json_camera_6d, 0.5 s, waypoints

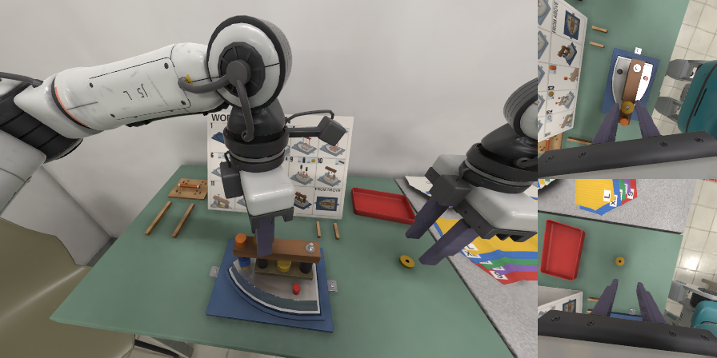R 294 128 344, 0 78 63, -11 63 -77, 43. L -14 103 316, 0 78 63, 28 60 -75, 36. Base. Camera 444, 0 -78 -63
{"right": {"position": [0.294, 0.128, 0.344], "rotation": [0.994, 0.070, -0.089, -0.113, 0.626, -0.772], "gripper": 0.043}, "left": {"position": [-0.014, 0.103, 0.316], "rotation": [0.961, -0.174, 0.216, 0.278, 0.604, -0.747], "gripper": 0.036}, "base": [0.000, 0.000, 0.000]}

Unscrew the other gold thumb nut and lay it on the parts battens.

{"right": {"position": [0.294, 0.128, 0.344], "rotation": [0.994, 0.069, -0.089, -0.113, 0.626, -0.772], "gripper": 0.043}, "left": {"position": [-0.013, 0.103, 0.316], "rotation": [0.928, -0.234, 0.291, 0.373, 0.583, -0.722], "gripper": 0.000}, "base": [0.000, 0.000, 0.000]}
